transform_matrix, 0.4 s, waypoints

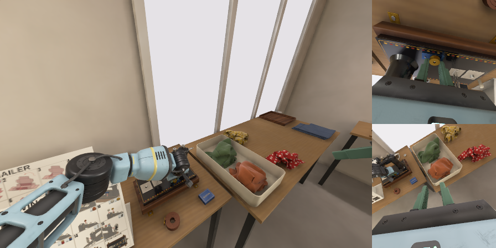R 375 -409 1249, 66 17 -73, 24 -97 -1, 30. L 587 75 888, 32 20 -93, -51 86 0, 24. Base. Camera 116 2 1464, 89 2 -45, 2 -100 0
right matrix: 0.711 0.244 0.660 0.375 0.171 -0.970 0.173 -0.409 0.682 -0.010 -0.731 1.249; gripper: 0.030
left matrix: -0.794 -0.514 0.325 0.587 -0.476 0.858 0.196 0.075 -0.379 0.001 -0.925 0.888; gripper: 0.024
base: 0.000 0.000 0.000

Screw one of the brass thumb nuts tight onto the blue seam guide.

right matrix: 0.712 0.243 0.659 0.376 0.171 -0.970 0.173 -0.409 0.681 -0.010 -0.732 1.249
left matrix: -0.907 0.186 0.378 0.587 0.175 0.982 -0.064 0.073 -0.383 0.008 -0.924 0.890; gripper: 0.039
